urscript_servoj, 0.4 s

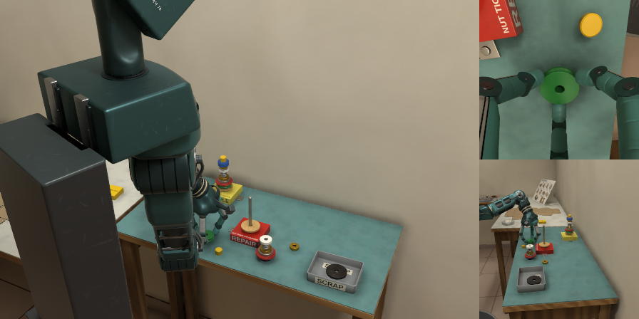R joints -53 18 90 -37 -92 -117, 390 297 23, 0 0 -100, -95 30 0, 41, tips 0 -28 152, 25 14 152, -25 15 152. Torso joints 682. Base. Camera -330 -638 949, 59 64 -50, 73 -68 -2
servoj([-0.9201, 0.3228, 1.5738, -0.6503, -1.6125, -2.0382])
rq_move(184)
set_thumb([0.000, -0.028, 0.152])
set_index([0.025, 0.014, 0.152])
set_middle([-0.025, 0.015, 0.152])
set_torso([0.682])
set_base([0.000, 0.000, 0.0000])

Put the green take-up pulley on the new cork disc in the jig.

servoj([-0.8857, 0.3807, 1.7358, -0.6544, -1.7673, -2.1972])
rq_move(210)
set_thumb([0.000, -0.018, 0.149])
set_index([0.013, 0.008, 0.148])
set_middle([-0.012, 0.007, 0.147])
set_base([0.000, 0.000, 0.0001])
